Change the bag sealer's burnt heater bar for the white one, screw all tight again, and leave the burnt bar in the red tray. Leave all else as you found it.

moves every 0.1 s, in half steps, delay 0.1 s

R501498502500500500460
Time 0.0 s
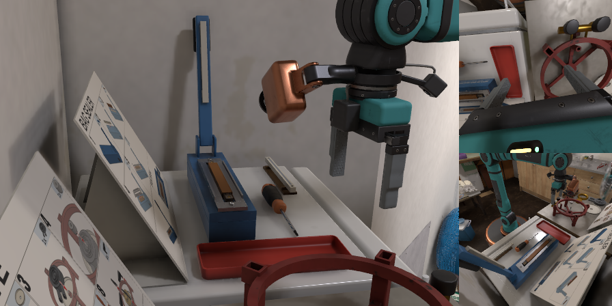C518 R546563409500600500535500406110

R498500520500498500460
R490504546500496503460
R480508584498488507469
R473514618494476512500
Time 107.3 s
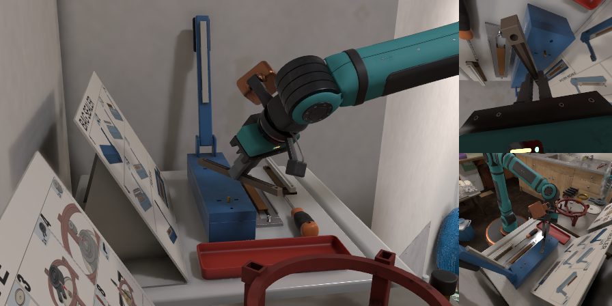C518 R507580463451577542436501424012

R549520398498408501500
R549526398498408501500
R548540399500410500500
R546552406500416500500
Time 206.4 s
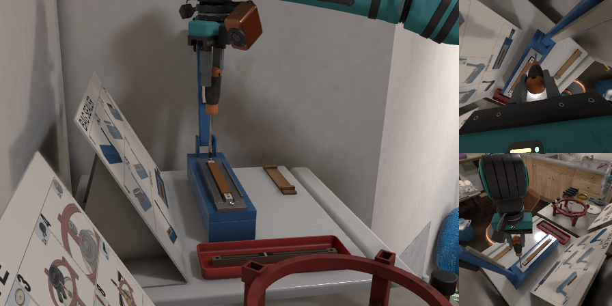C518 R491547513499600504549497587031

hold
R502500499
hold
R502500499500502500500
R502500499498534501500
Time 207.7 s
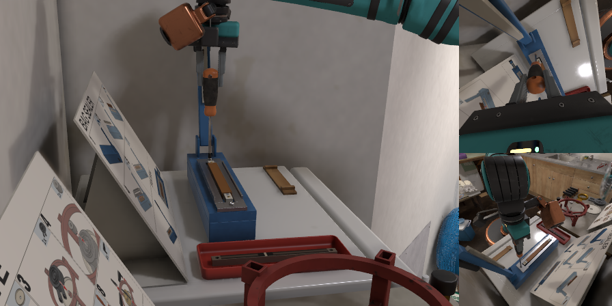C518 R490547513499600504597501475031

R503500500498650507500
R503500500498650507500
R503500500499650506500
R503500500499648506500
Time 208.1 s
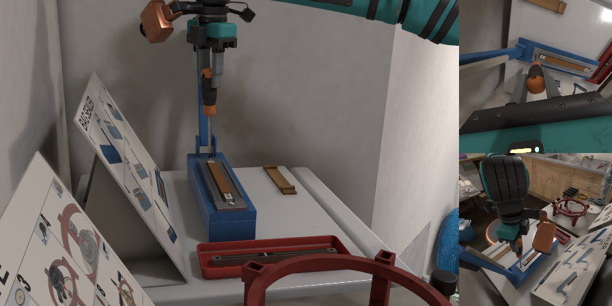C518 R490547514499600504548503412031

R503500500498648504500
R504500499499648506500
R504498499499634506500
R504490499500598503500
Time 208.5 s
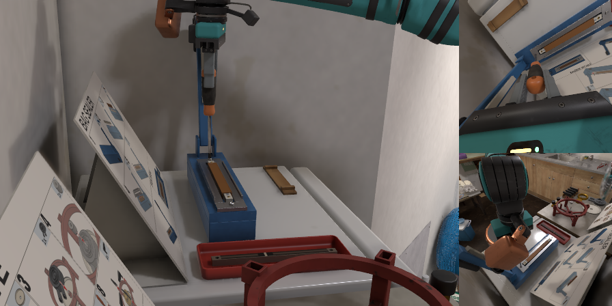C518 R490547514499600503470503405031

R503486498498542501500
R502486499500468500500
R503488498500406497500
R503492498502370496500
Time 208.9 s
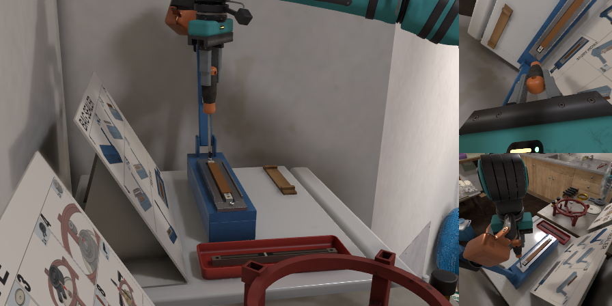C518 R490546514499600503469503405031

R502496496502356496500
R502496496500354497500
R502496496500354497500
R503496498501354494500
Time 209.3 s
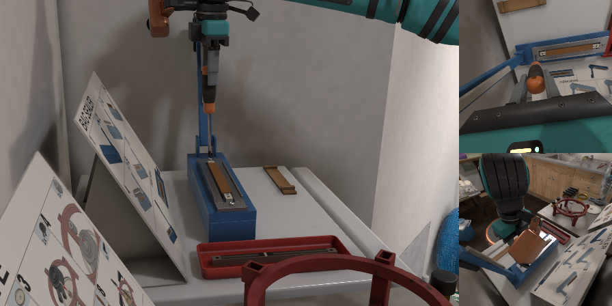C518 R490546514499600503546504412031

R503498498501354494500
R503498498501354494500
R503496498501354494500
R505496496501352494500
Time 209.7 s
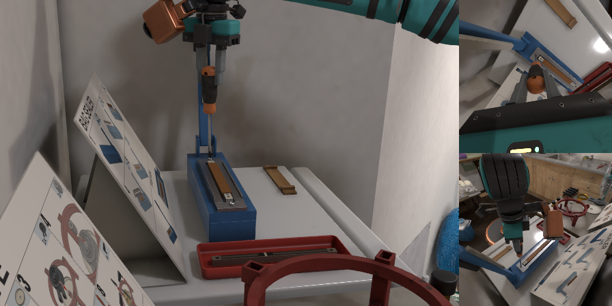C518 R490546513499600503596502473031

R506496498502352496500
R506496498502352496500
R504496499502354496500
R504496499502358493500
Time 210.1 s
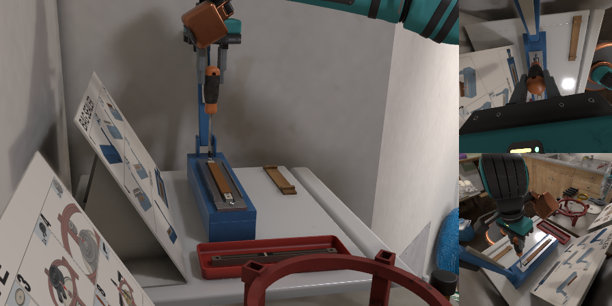C518 R491546513498600503586500552031

R504504499501390494500
R504510499502428496500
R504510499502466499500
hold
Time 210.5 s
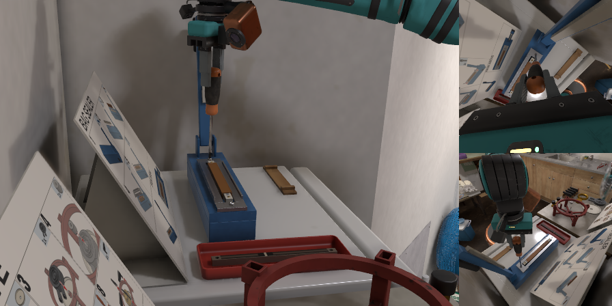C518 R491547513499600503550497587031

R503500498500496500500
R502500499
hold
hold
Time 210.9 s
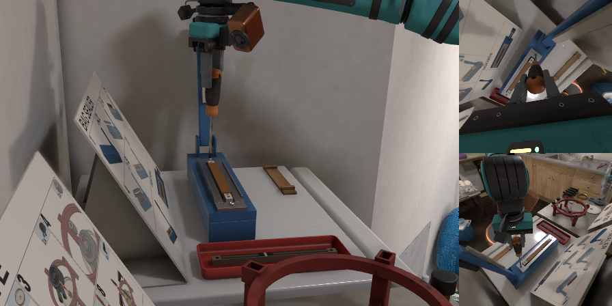C518 R491547513499600504548497588031

R502500499498546501500
R502500499498590504500
R500500497498630504500
R502500499498644504500
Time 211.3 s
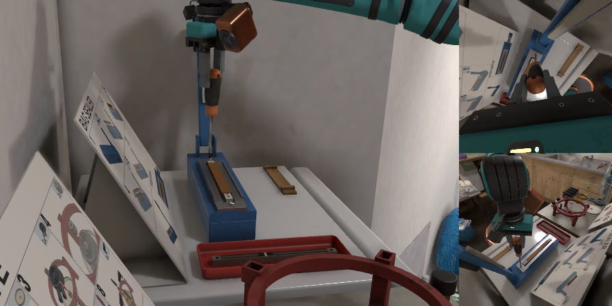C518 R491547513499600504576498565031

R502500499497648505500
R502500499498648507500
R502500499498648507500
R502500499499650506500
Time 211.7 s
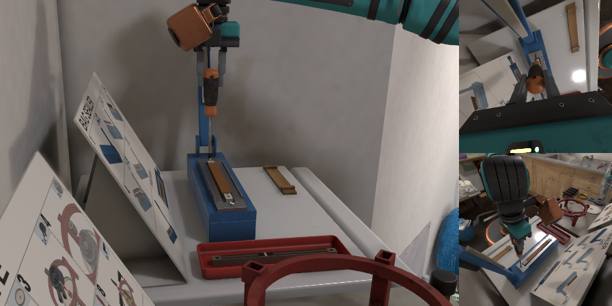C518 R490547513499600504599501490031

R500500500497650505500
R501500502497650505500
R503500500498648507500
R503500500498648507500
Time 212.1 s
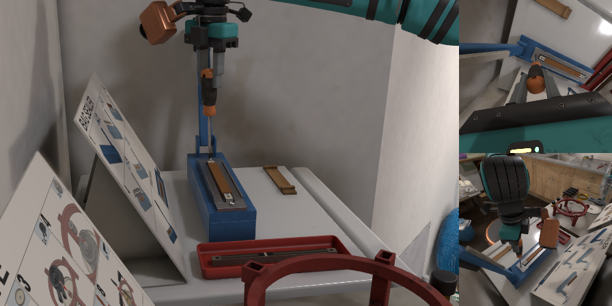C518 R490547514500600503560503420031

R504500499499648506500
R503500500499650506500
R503500500499650506500
R504496499498624504500
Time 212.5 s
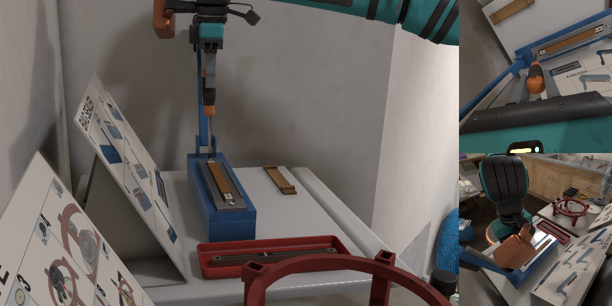C518 R490547514499600504483503401031

R504488499498586504500
R503486498498518501500
R502486496502448499500
R502490496502392496500
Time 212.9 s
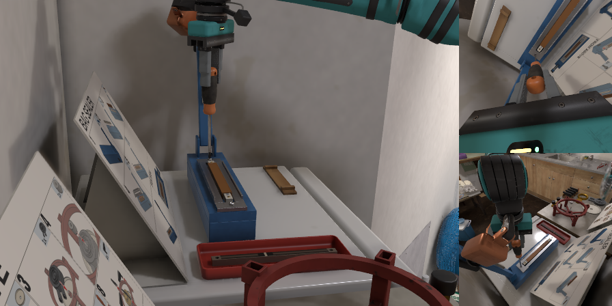C518 R490546514499600503459502409031

R500494497502364496500
R503496498502356496500
R503496498500354497500
R505496496501354494500
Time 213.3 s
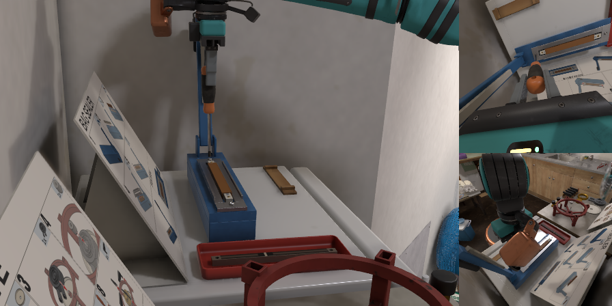C518 R490546514499600504533504406031

R503496498501354494500
R503496498501354494500
R503498498501352494500
R505496496501352494500
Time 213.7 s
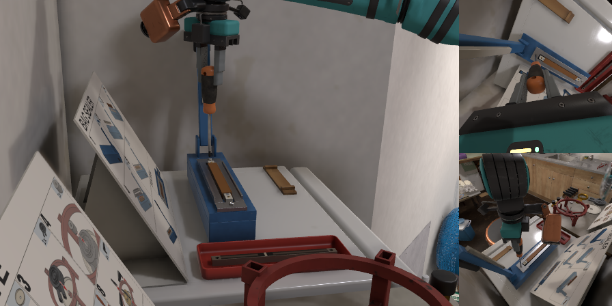C518 R490546513499600504591502459031

R505496496501352494500
R506496498501354494500
R504496499501354494500
R504496499501354494500
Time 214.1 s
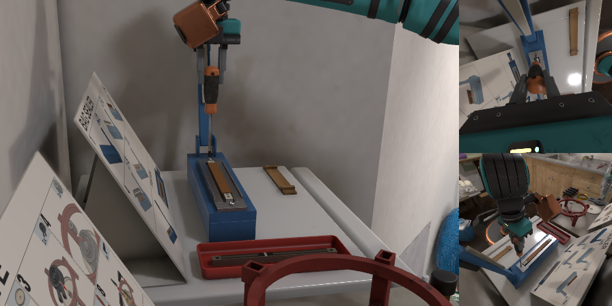C518 R491546513499600503592500539031

R504498499502364496500
R504506499502400496500
R504510499502440499500
R504510499502474499500
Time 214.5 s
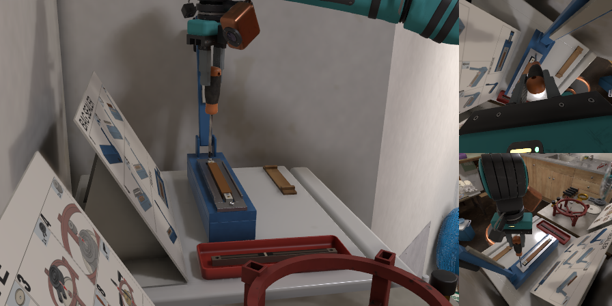C518 R491547513499600503552498585031

R502504499
hold
R502500499
hold
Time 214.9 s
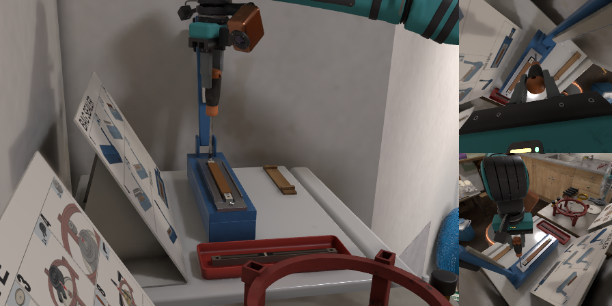C518 R491547513499600504548497587031

hold
R502500499498532501500
R502500499498576501500
R500500497498616504500
R500500497498636504500
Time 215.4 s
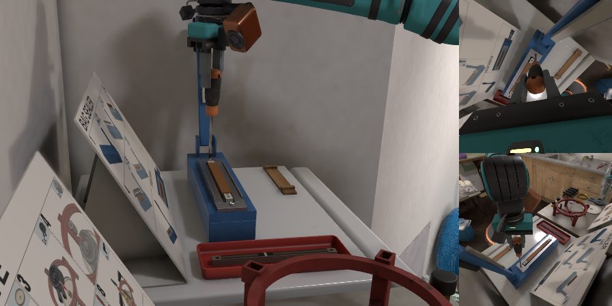C518 R490547513499600504566498575031

R502500499499644506500
R502500499498646507500
R503500500498646507500
R503500500498646507500
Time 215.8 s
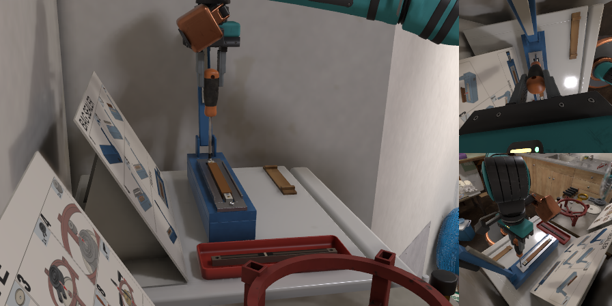C518 R490547513500600504600500507031

R501500502498646507500
R501500502497648505500
R503500500498648504500
R503500500499648506500
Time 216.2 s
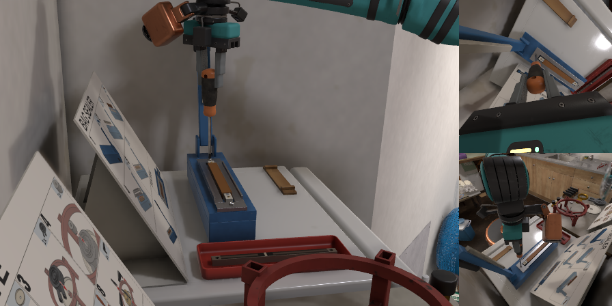C518 R490547514499600503575503433031

R504500499499646506500
R504500499499646506500
R503500500499646506500
R503498500498632504500
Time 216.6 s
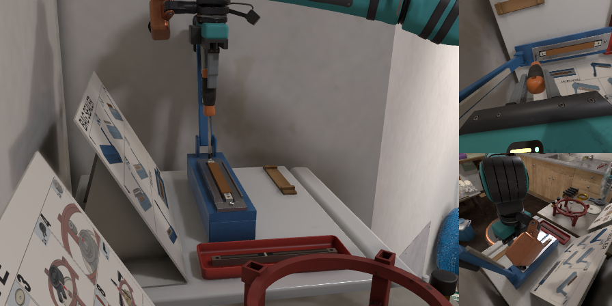C518 R490547514499600503504503400031

R503490498500596503500
R503486498500542503500
R503486498500470500500
R503488498500412497500
